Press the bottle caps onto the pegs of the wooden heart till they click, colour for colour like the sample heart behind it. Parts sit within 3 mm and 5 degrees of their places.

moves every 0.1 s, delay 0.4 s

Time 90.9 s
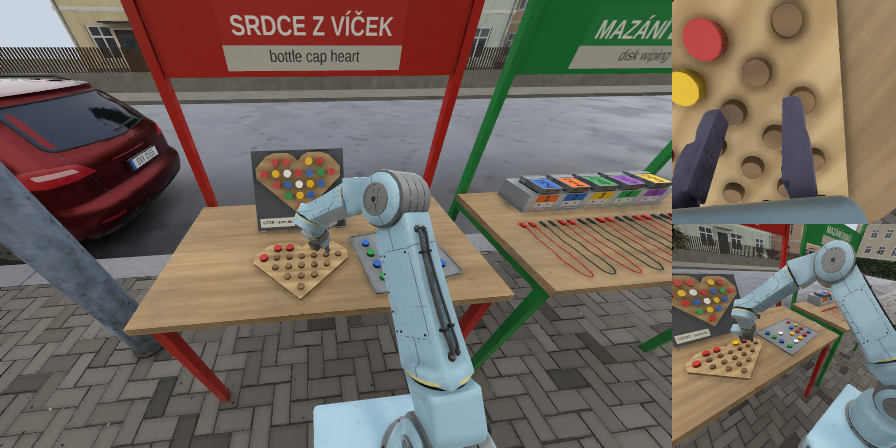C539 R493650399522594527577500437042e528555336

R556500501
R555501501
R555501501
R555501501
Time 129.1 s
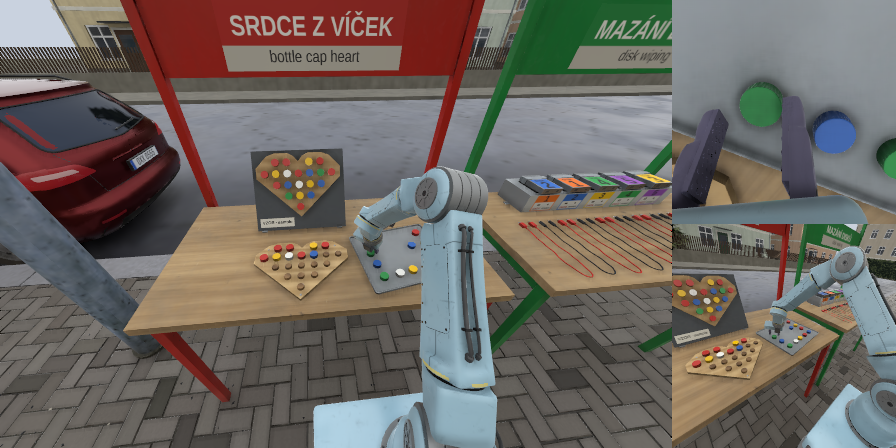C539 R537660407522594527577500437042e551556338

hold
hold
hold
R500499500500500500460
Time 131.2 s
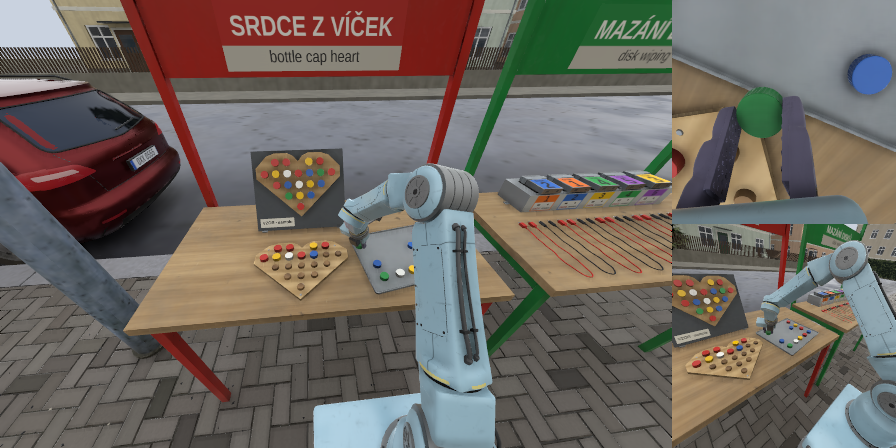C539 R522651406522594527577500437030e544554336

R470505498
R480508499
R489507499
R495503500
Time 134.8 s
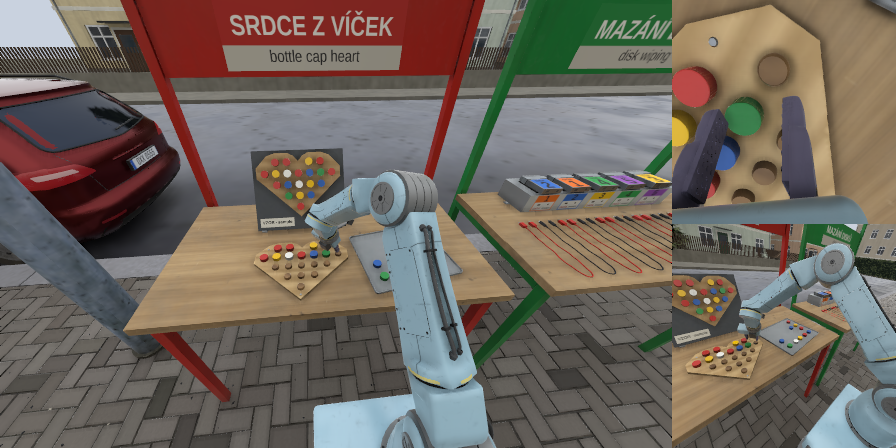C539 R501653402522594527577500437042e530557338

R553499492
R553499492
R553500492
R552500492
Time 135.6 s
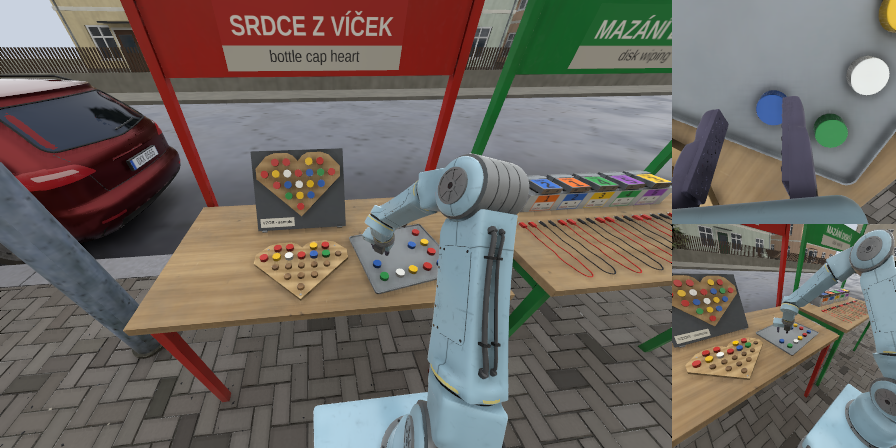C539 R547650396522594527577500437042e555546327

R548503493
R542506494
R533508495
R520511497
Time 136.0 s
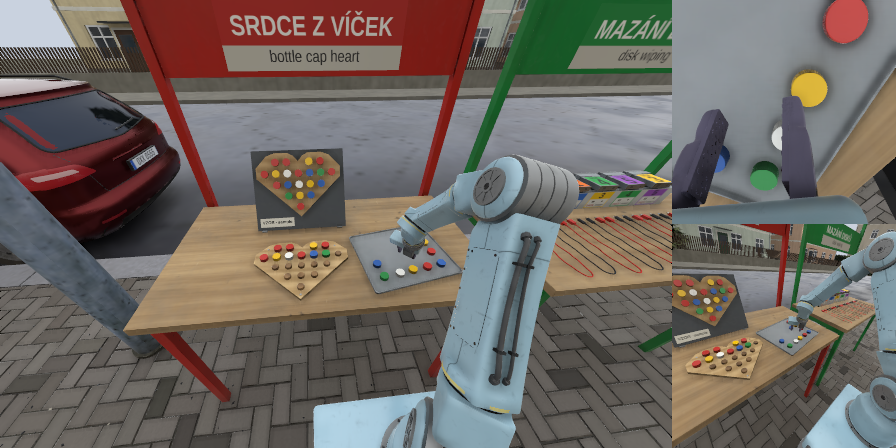C539 R570651392521594527578500437042e567545322

R511510498
hold
hold
R499500500
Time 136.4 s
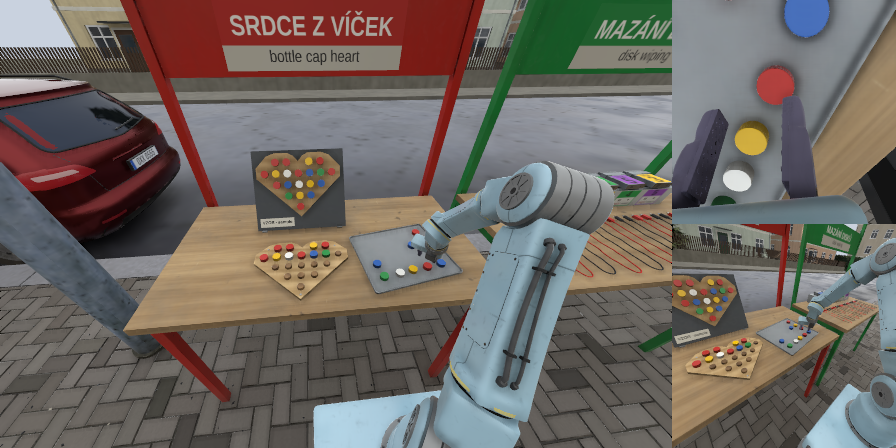C539 R587653390521594527577500437042e577547319

hold
R500505500
R500513501
R500517501
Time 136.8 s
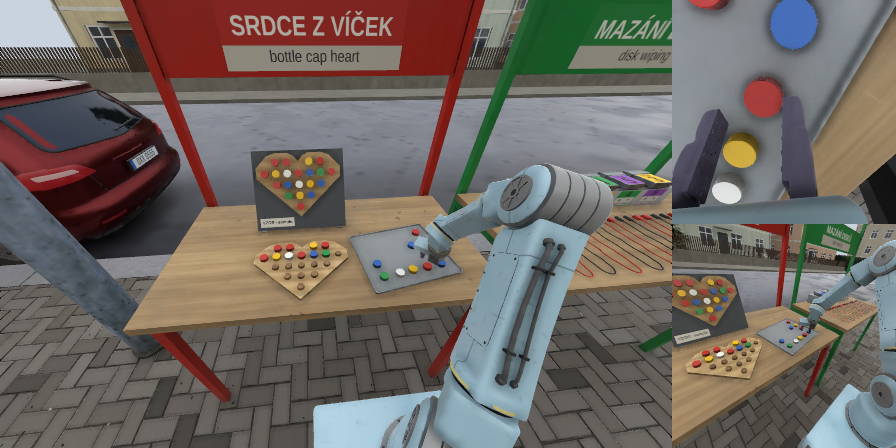C539 R589655390522594527578500437042e578548320

R499515500
R499511500
R498507502
R499504502
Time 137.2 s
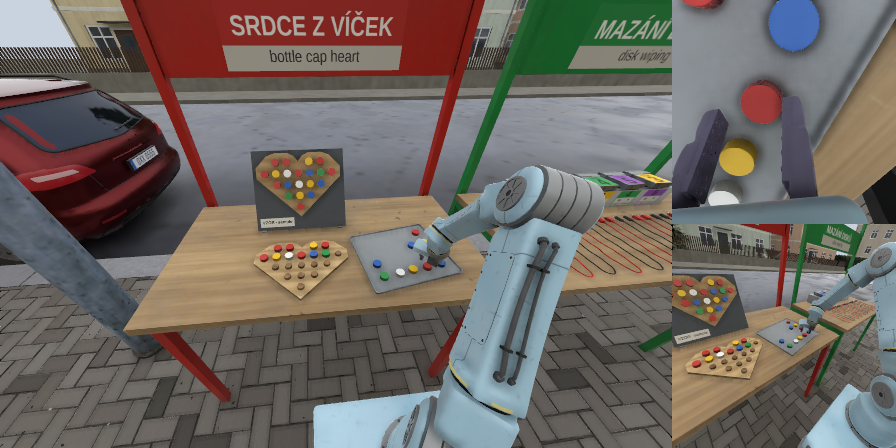C539 R589659390522594527577500437042e578549322

hold
R500500500
hold
hold
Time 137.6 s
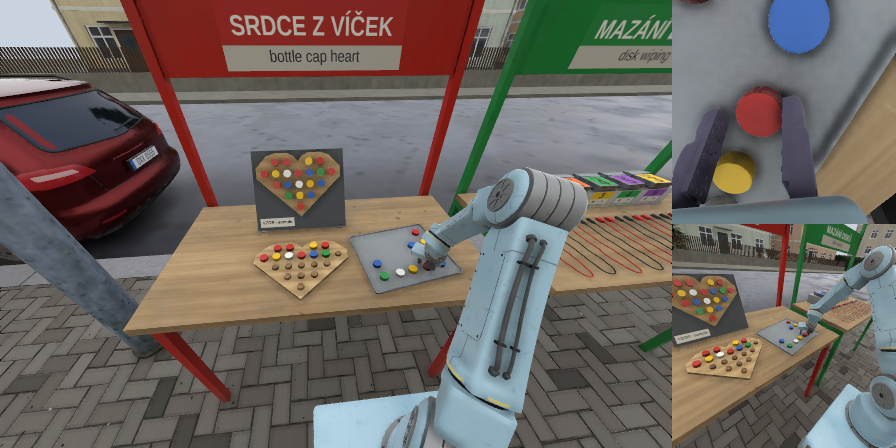C539 R588663390522594527578500437042e577552325

R500500500500500500460
R500500500500500500460
R500500500500500500460
hold
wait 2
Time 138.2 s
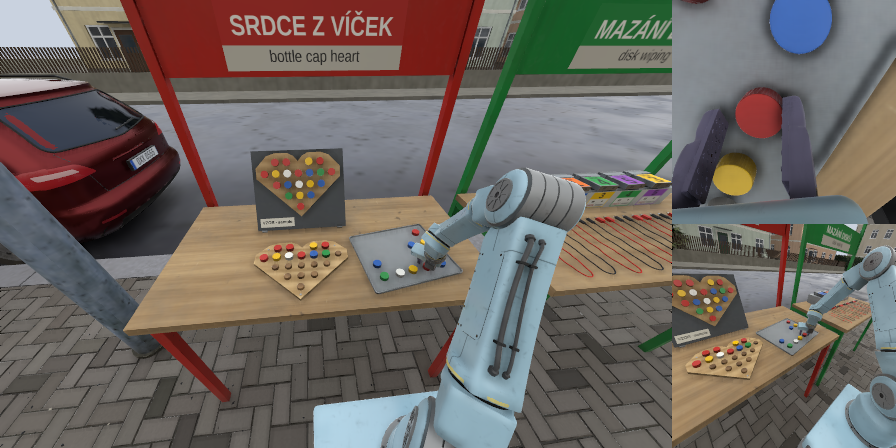C539 R588664390522594527578500437040e577552325

R500496500
R500488500
R495481500
R486478502
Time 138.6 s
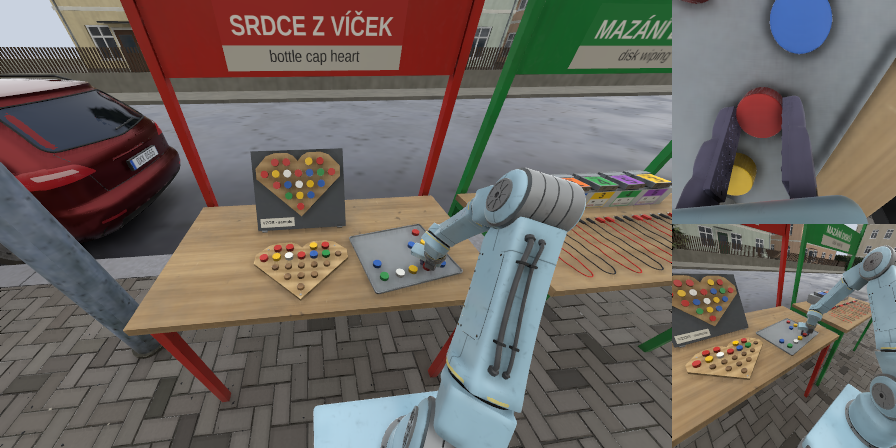C539 R588664390522594527578500437030e577552325

R473479505
R460483508e482492500
R452488510e478495505
R449493510e475498509
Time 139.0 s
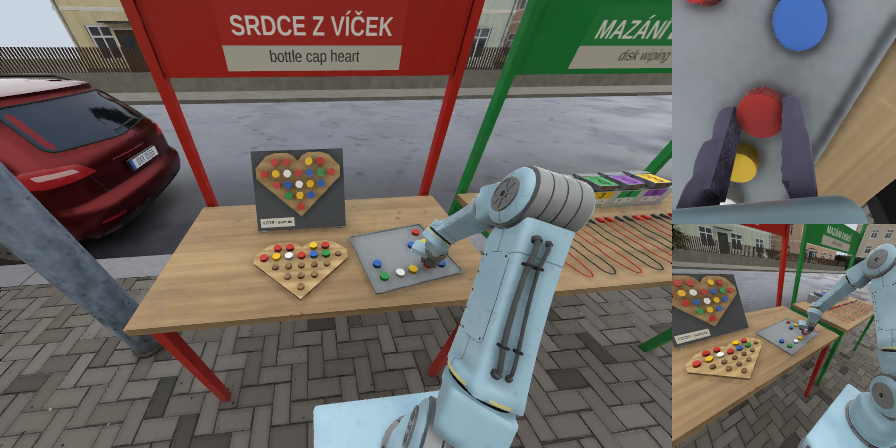C539 R587659391522594527578500437030e577550323

R447496510e473500511
R447498510e473502512
R447499510e473505513
R447500510e473506513
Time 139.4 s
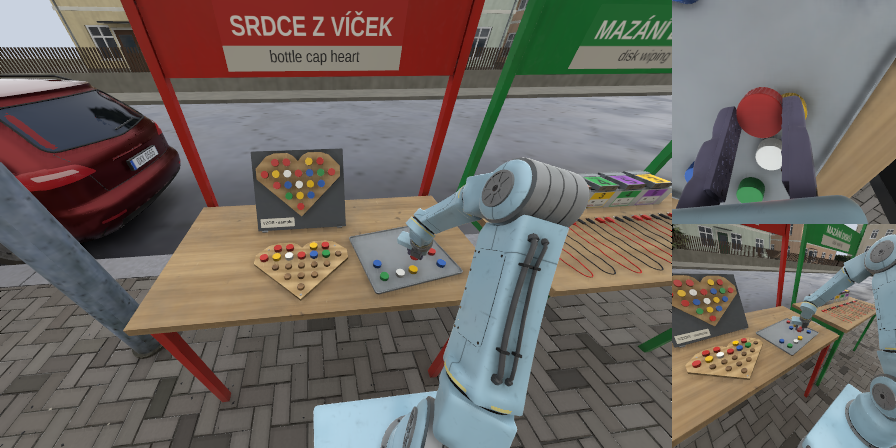C539 R572652393522594527577500437030e570546322

R448500510e473508513
R447500510e473509513
R448501510501500500500e473511514
R447501511
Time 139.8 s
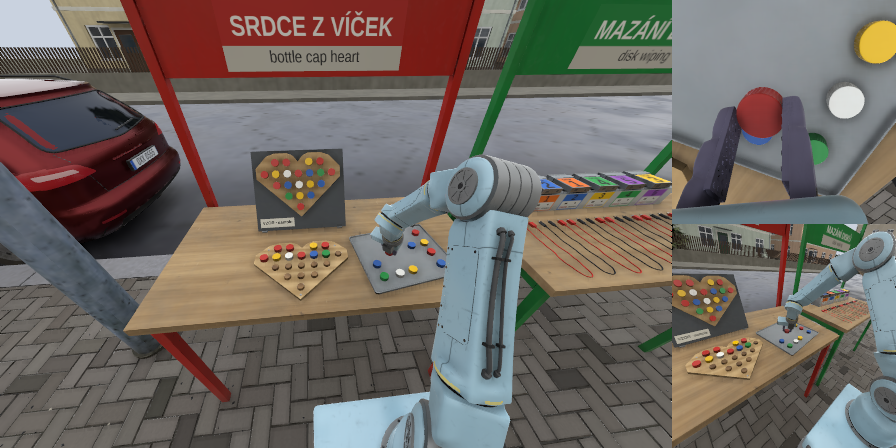C539 R549650397521594526577500437030e558547327

R452502510
R457503508
R467506506
R478508504
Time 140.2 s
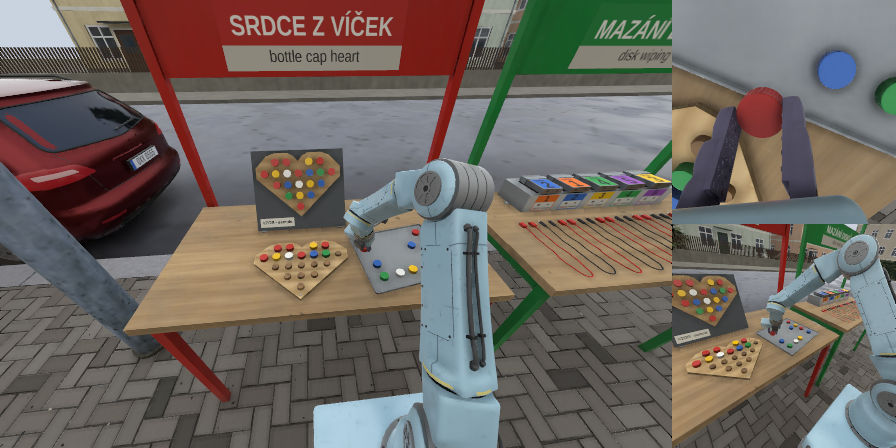C539 R525650402521594527577500437030e546551333

R488507502
R495503501
hold
hold
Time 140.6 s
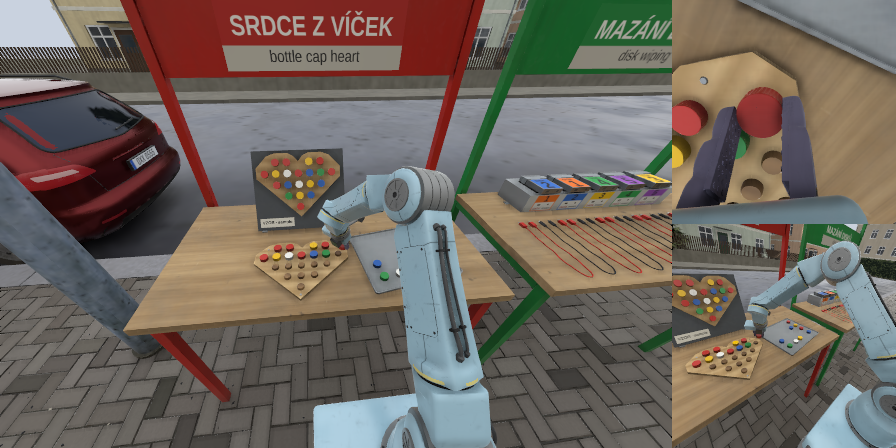C539 R507652405521594527577500437030e535556338

R500508500
R500516500
R500517500500500499500
R501512500
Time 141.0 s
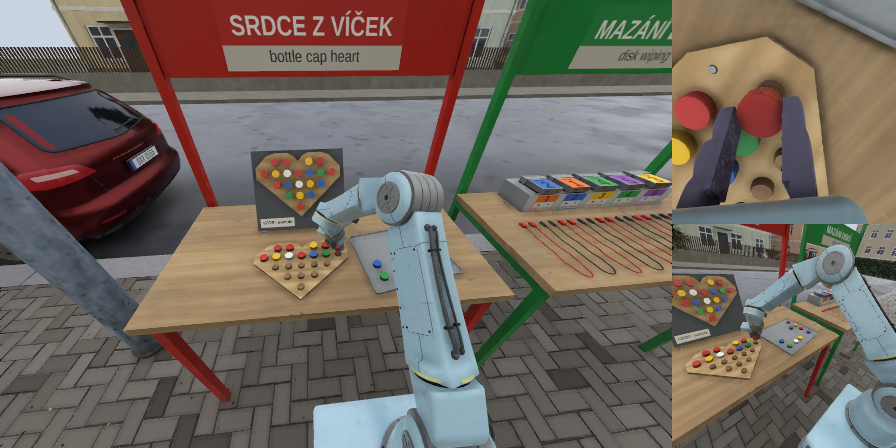C539 R504654405521594527577501437030e533558339

R501511500
R500512500
R500512500
R500514500
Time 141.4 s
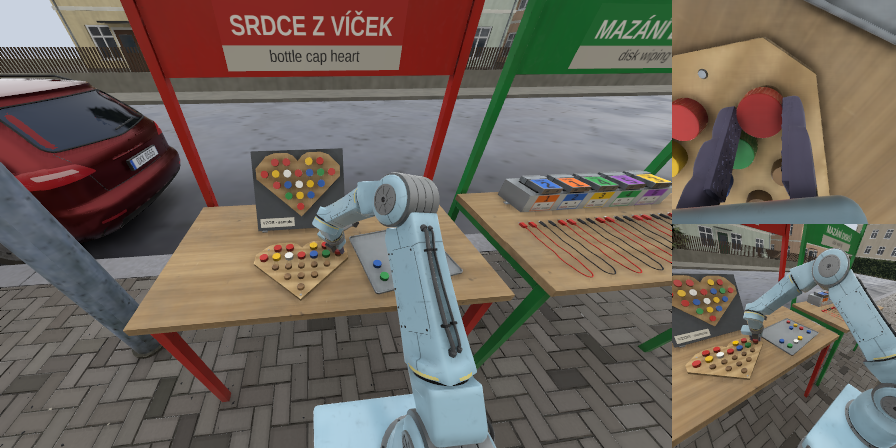C539 R504659405522594527577500437030e532560341

R500514500
hold
R500508500
R500503500
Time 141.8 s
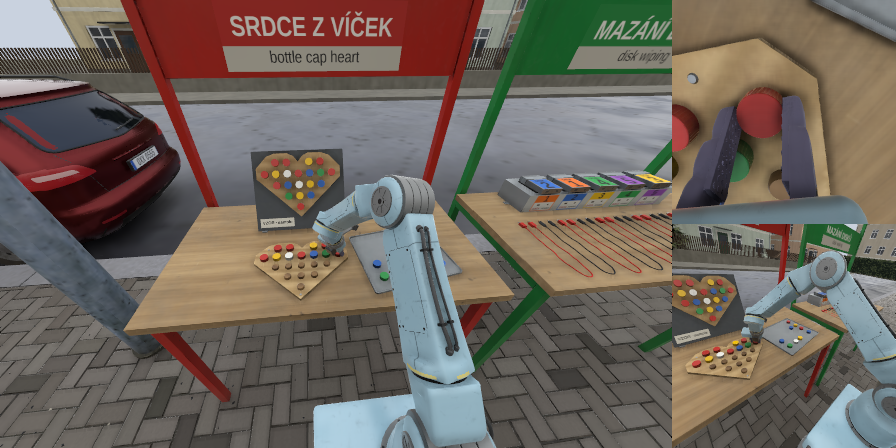C539 R504662406522594528577501437030e531562343

R500501500
hold
hold
R500501500499500500511
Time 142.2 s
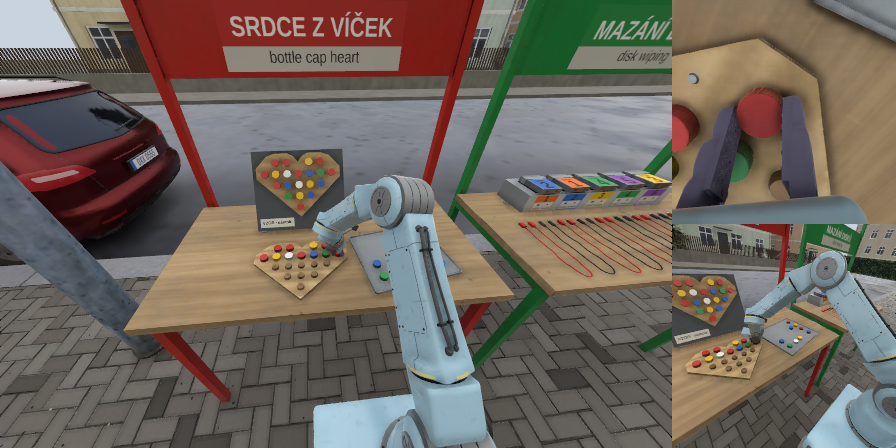C539 R504662406522593528577501436030e531561342

hold
hold
hold
R500496500
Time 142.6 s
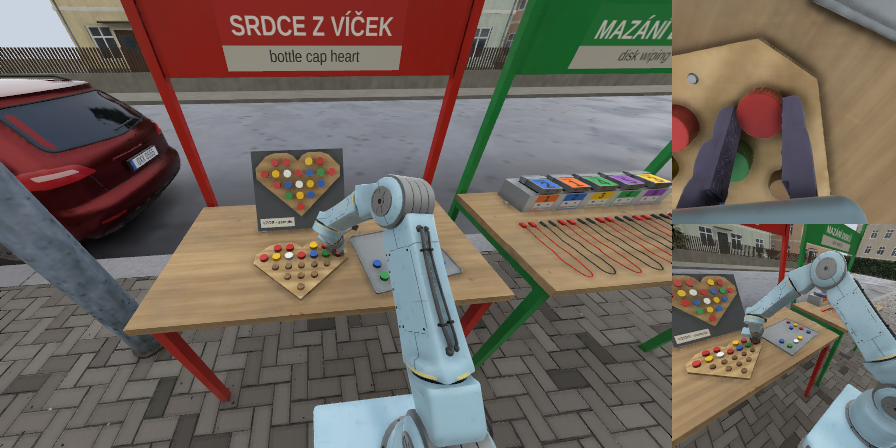C539 R504662406522594528577501436031e531561342

R501488499
R507481499
R516479499
R528483501
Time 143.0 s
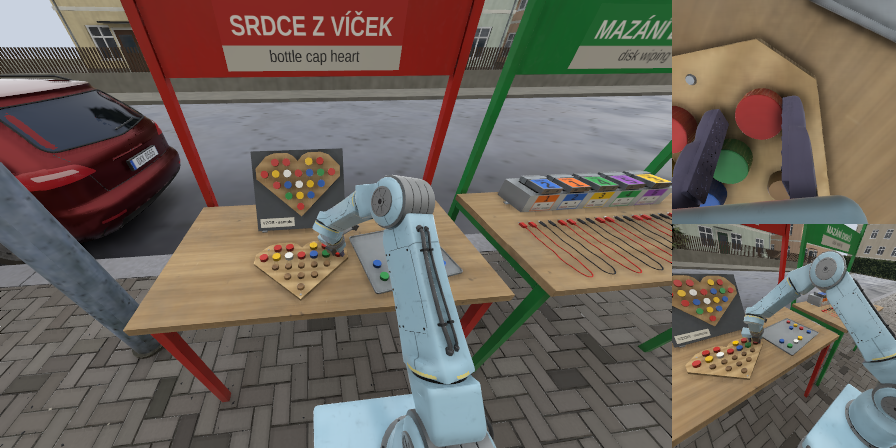C539 R504662405522594527577500436042e531562342

R540488501
R549492502e532491493
R552495502
R552497502
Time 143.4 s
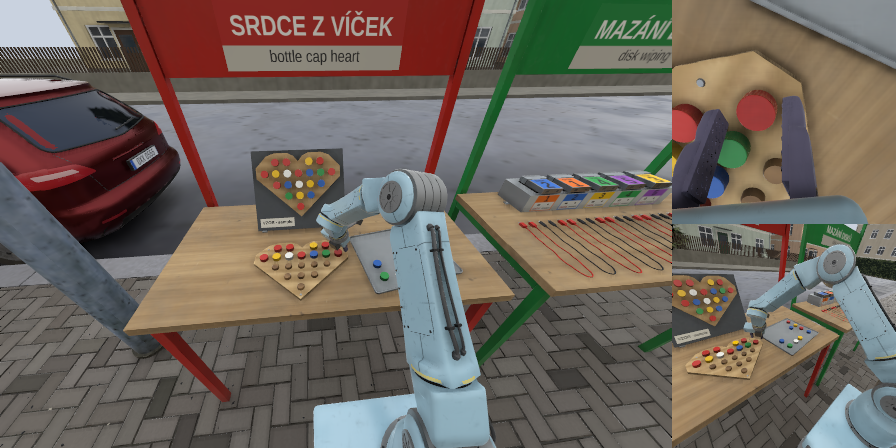C539 R509654405522594527577500437042e534557339

R551499502499500500500
R553499502
R552499502
R552500502
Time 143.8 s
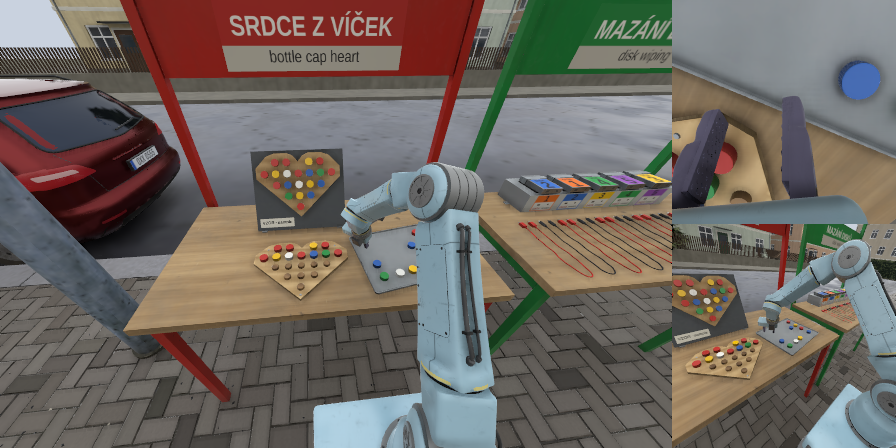C539 R529651406522594527577500437042e547553335

R553500502
R552500502
R552500502
R551502502
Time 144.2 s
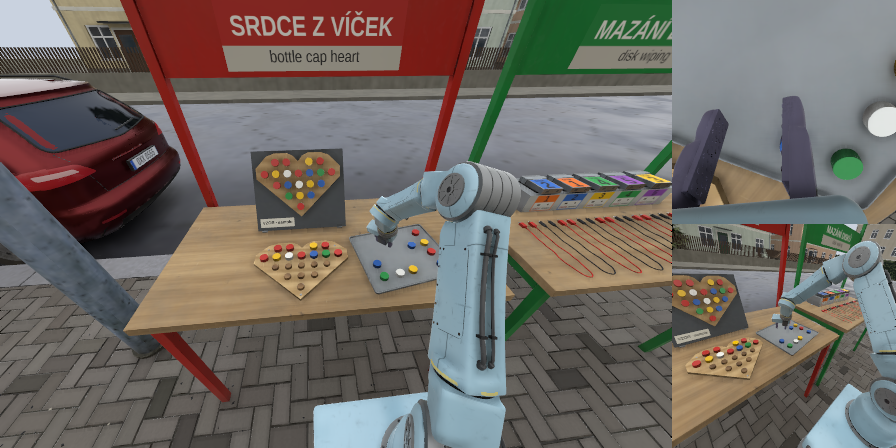C539 R552650407522594526577500437042e559552333

R551503502
R549503502
R542505502e527512497
R531508502
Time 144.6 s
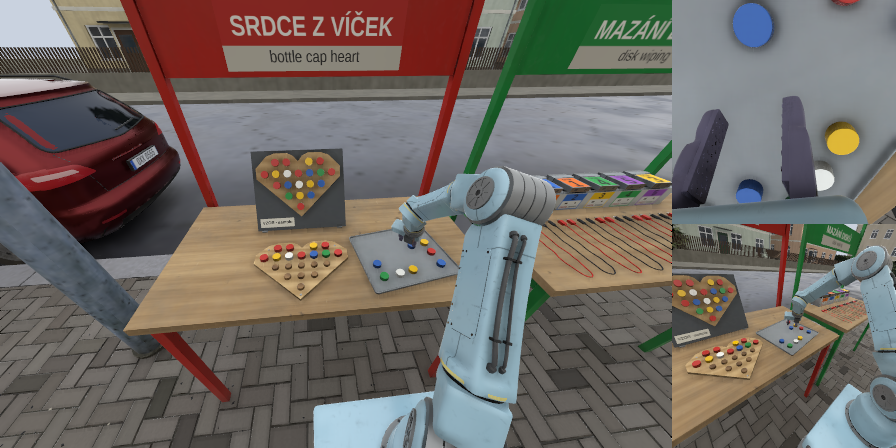C539 R575650408522594527577500437042e571553330

R521511501
R510509501
R504505500
hold
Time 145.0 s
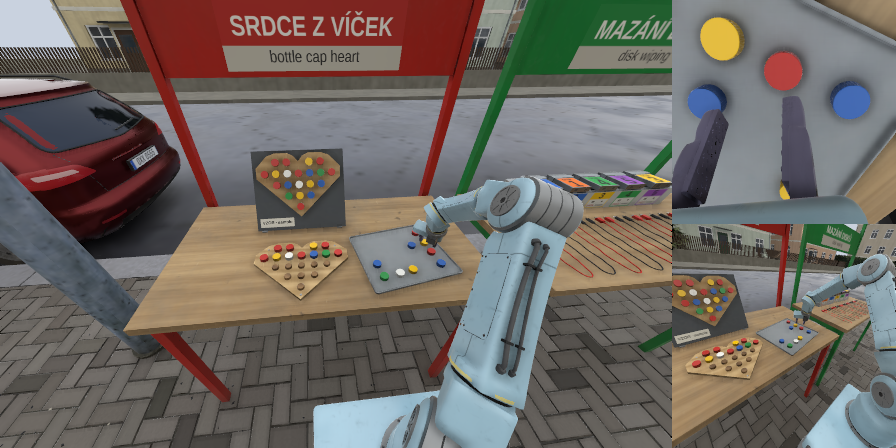C539 R595652409522594527577500436042e583557328

hold
hold
R500508500
R500516500
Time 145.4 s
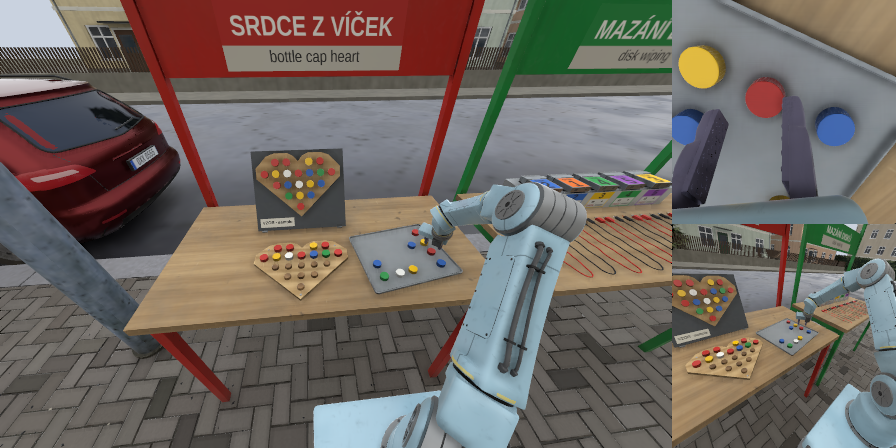C539 R599655410522594527577500436042e586560329

R500517500
R499513500
R499509500
R498506502
hold
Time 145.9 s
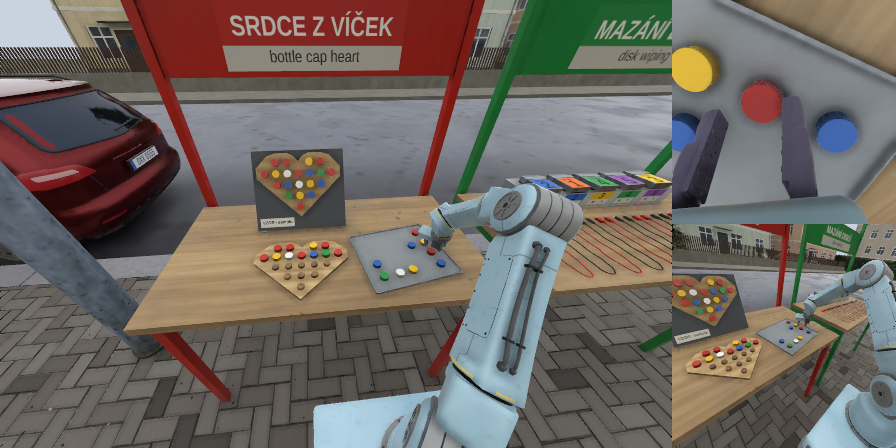C539 R599659409522594527577500436042e587562330

hold
hold
R500500500500499500460
R500500500500499500460
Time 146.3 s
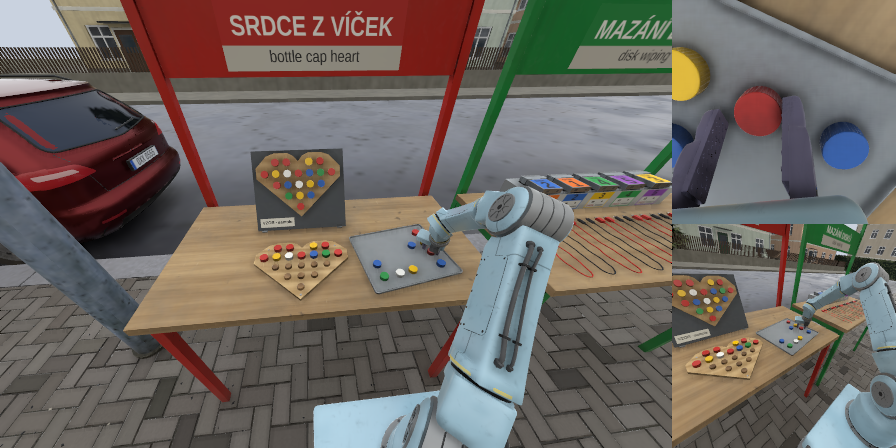C539 R598663410522594527577500436042e586564332

R500500500500500500461
R500500500
hold
hold
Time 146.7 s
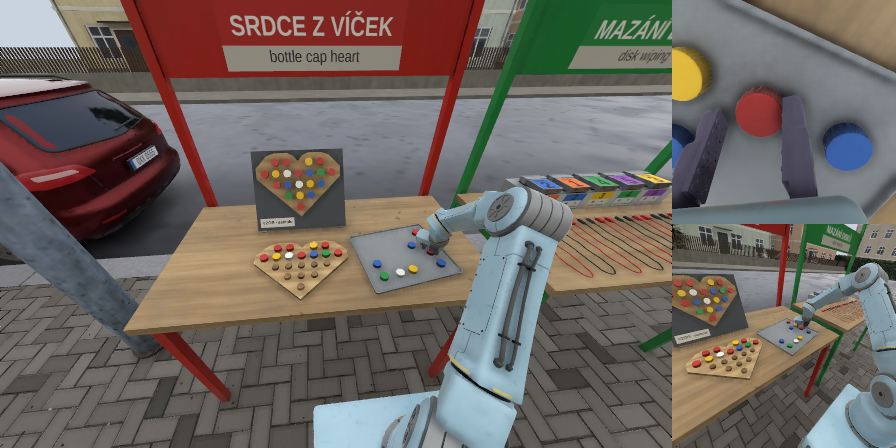C539 R598663410522594527578500437039e586564332

R500499500
R500492500
R499484500
R491479498
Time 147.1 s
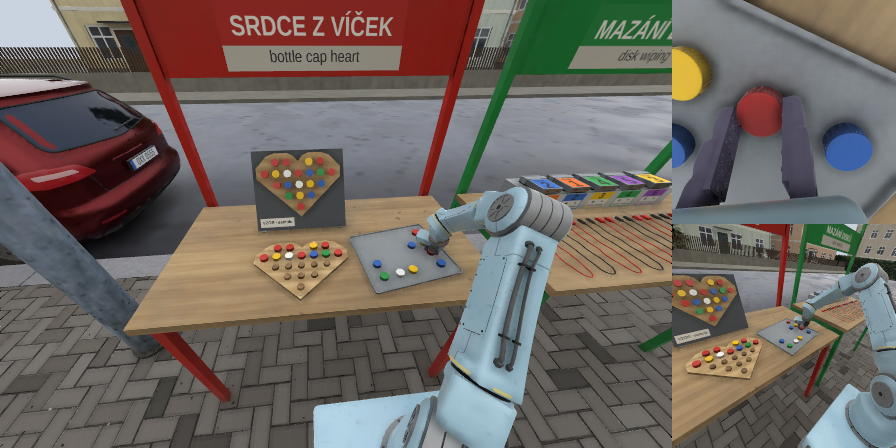C539 R598663410522594527578500437030e586564332

R481479497
R466481496
R456487493
R450492493
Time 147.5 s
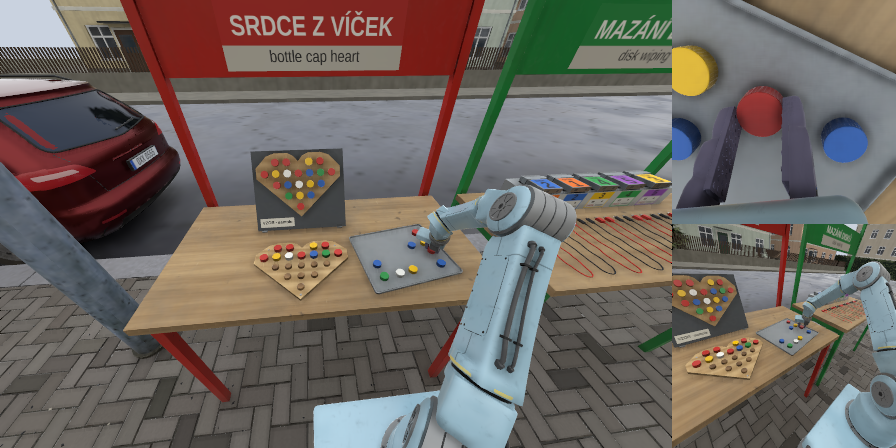C539 R598660410522594527578500437030e586562331

R448495493
R448497493
R447498492
R448498492
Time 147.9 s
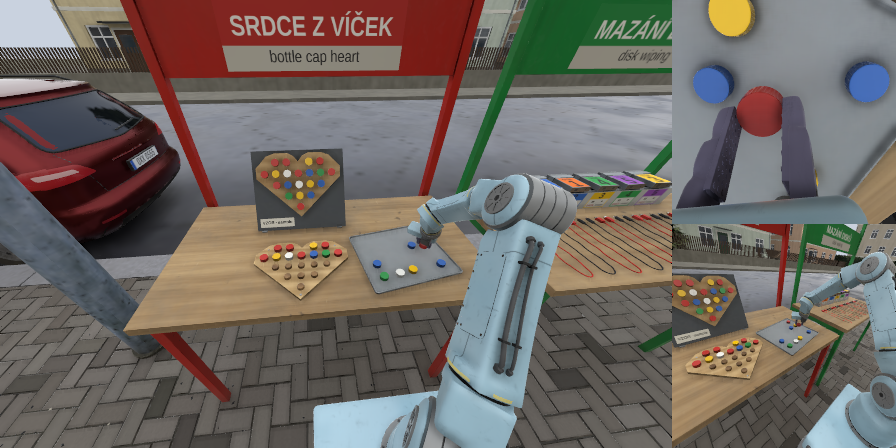C539 R585652408522594527578500437030e578555329

R448499493
R447499493
R447499493e475499503
R449500493
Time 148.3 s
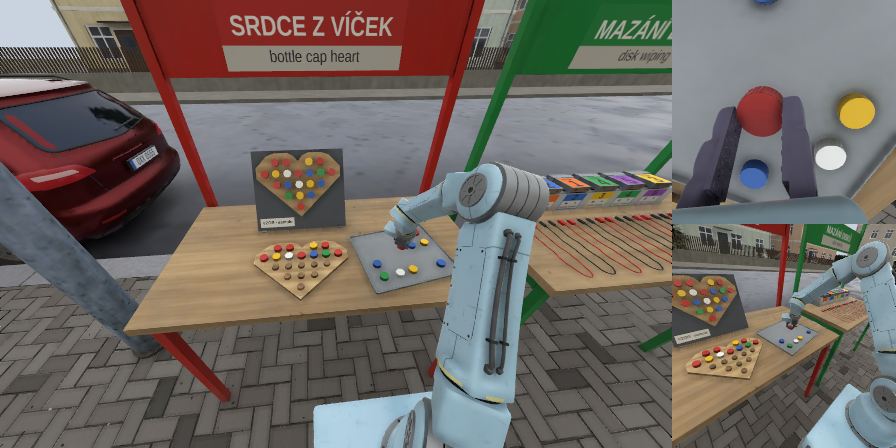C539 R562650404522594527578500437030e565550329

R447501493
R446500492
R447500492
R449500493
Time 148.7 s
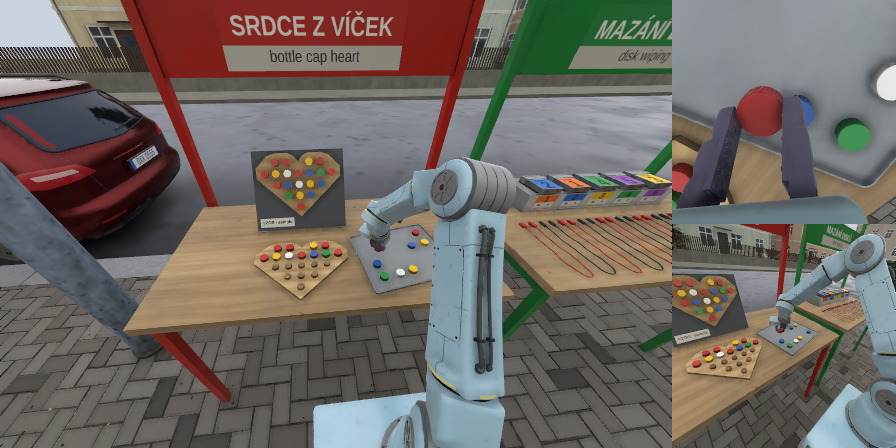C539 R539650401522594527578500437030e553549330

R448500493
R447500493
R447500493501500500500
R447500493
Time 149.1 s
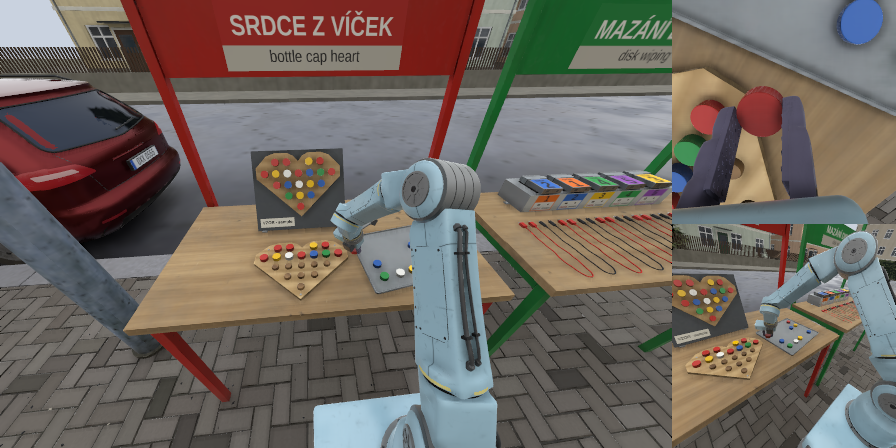C539 R516650397522594526578500437030e540550332

R446500492e471512505
R448501493
R449501493
R447501493
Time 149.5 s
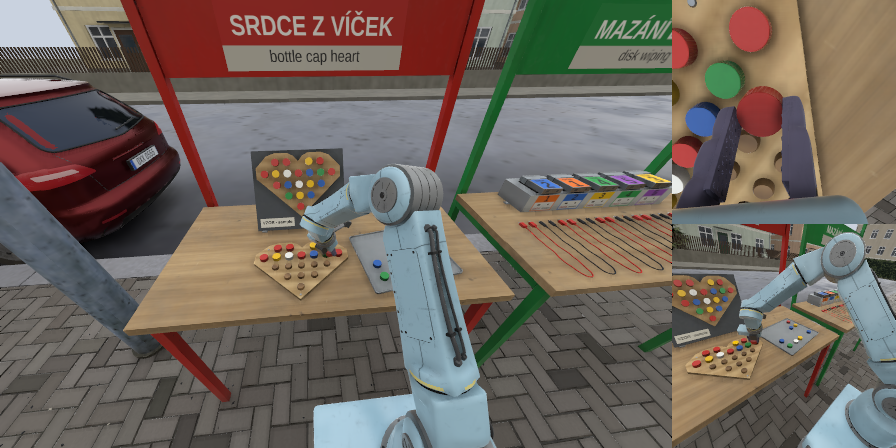C539 R493650394522594527578500437030e527553333

R448501493
R454502494
R462504494
R473507496
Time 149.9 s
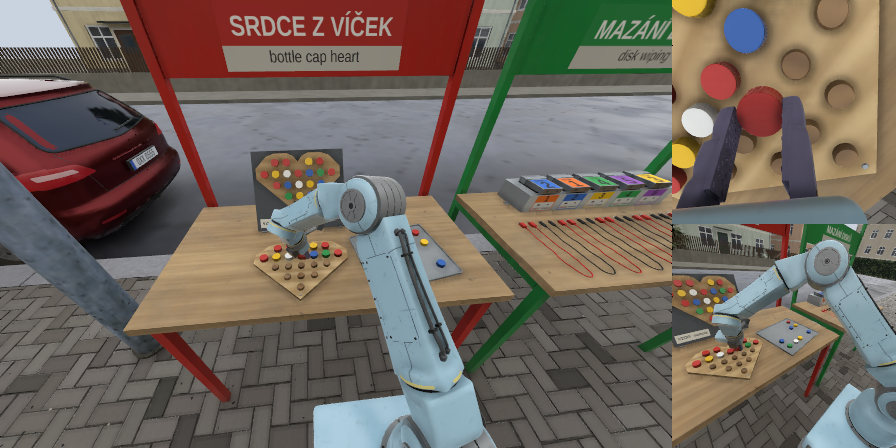C539 R470650391522594527577500437030e514559335

R482508498
R491505499
R498502500
hold
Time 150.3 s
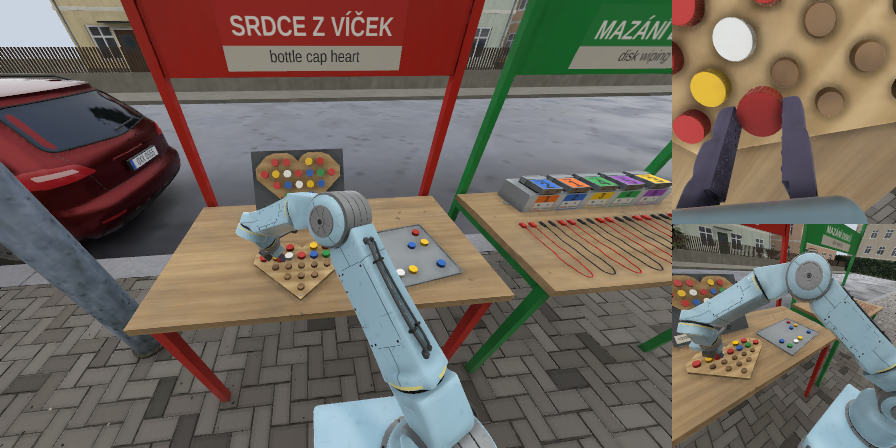C539 R450651388522594526577500437030e500566334

hold
R500508500
R500515499
R500517500
